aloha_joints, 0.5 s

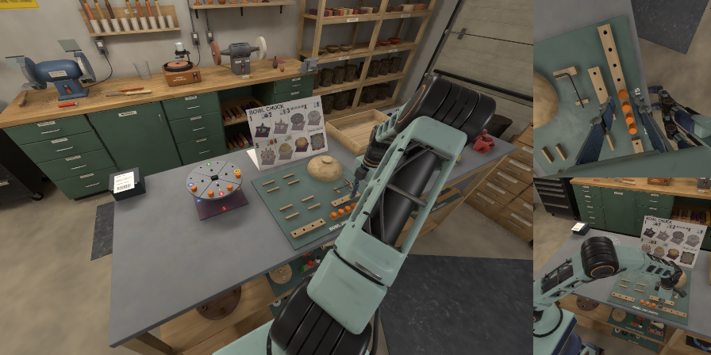R joints 67 49 17 85 -17 49 45, 352 -469 77, 0 0 -100, -100 -2 0, 34. Torso joints 455. Base. Camera -5 99 716, 66 -31 -68, -43 -90 0
[1.171, 0.848, 0.302, 1.488, -0.301, 0.851, 0.788, 0.25, 0.455, 0.000, 0.000, 0.000]

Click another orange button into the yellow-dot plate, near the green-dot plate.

[1.162, 0.877, 0.288, 1.494, -0.308, 0.813, 0.792, 0.25, 0.455, 0.000, 0.000, 0.000]
